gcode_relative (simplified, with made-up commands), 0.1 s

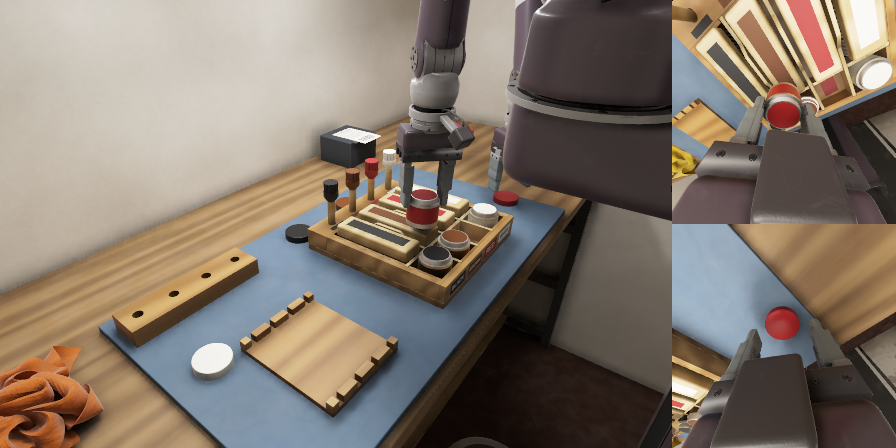R 275 -349 857, 0 0 -100, -56 -83 0, 71. L 310 -23 940, 0 1 -100, -68 -73 -1, 53. Base. Camera -7 579 1276, 56 -66 -50, -77 -64 -2

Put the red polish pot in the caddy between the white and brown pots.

T1 G91 G1 X0.4 Y0.0 Z-0.9 A-0.1 B0.0 C-0.4 S70.9
T2 G91 G1 X-13.2 Y-18.9 Z0.1 A0.0 B0.0 C0.5 S42.8
